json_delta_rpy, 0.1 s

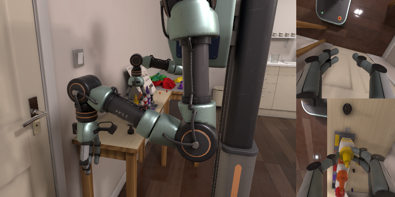R 380 -380 144, 0 0 -100, 98 19 0, 25, tips 0 -20 145, 12 22 146, -12 21 146. L 328 253 135, 0 0 -100, -22 98 0, 34, tips 0 26 145, 12 -25 146, -12 -25 146. Base. Camera 29 759 513, 23 -93 -28, -97 -24 2

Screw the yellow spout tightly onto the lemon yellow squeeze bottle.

{"right": {"position": {"x": 0.4, "y": 0.8, "z": -0.1}, "rotation": {"roll": 0.0, "pitch": 0.0, "yaw": -8.5}, "grip": 0.08}}
